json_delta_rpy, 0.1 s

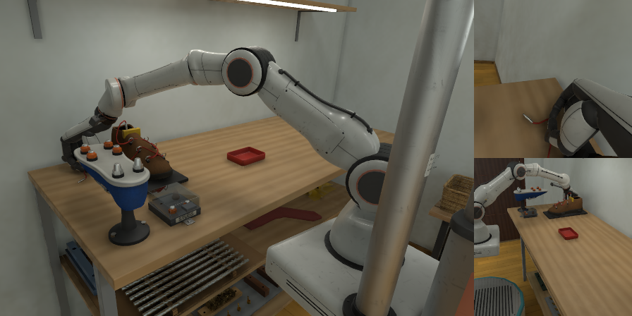R 772 437 3, 1 0 -100, 72 69 1, 0, tips 24 53 154, 27 70 156, 9 64 89, -14 61 79, -31 59 72. Base. Camera -253 597 445, 75 -55 -37, -58 -82 4

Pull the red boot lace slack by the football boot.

{}
